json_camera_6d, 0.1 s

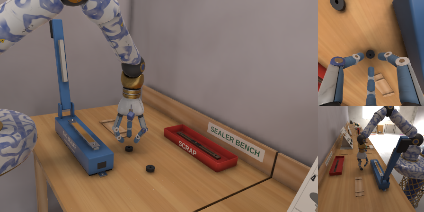R -103 107 974, -9 94 33, -90 -22 37, 38, tips 0 -27 146, 23 14 146, -23 14 146. Base. Camera 490, 9 -94 -33
{"arm": {"position": [-0.103, 0.107, 0.974], "rotation": [-0.420, 0.269, -0.867, -0.903, -0.216, 0.371], "gripper": 0.038, "thumb": [0.000, -0.027, 0.146], "index": [0.023, 0.014, 0.146], "middle": [-0.023, 0.014, 0.146]}, "base": [0.000, 0.000, 0.000]}

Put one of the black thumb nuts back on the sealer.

{"arm": {"position": [-0.103, 0.120, 0.979], "rotation": [-0.421, 0.269, -0.866, -0.903, -0.216, 0.372], "gripper": 0.038, "thumb": [0.000, -0.028, 0.146], "index": [0.024, 0.014, 0.146], "middle": [-0.023, 0.014, 0.147]}, "base": [0.000, 0.000, 0.000]}
